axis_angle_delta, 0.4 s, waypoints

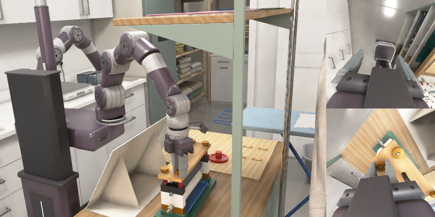R -114 -579 191, 0 -1 -100, 53 85 -1, 27. L 443 134 178, 0 0 -100, 0 -100 0, 94. Base. Camera -986 -994 693, 85 45 -28, 46 -89 -5

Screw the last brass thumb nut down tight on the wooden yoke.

right position: -0.1 0.1 0.1; rotation: 0.00 -0.01 -1.00 52.3; gripper: 0.0
left position: 0.0 0.0 0.0
base: 0.0 0.0 0.0
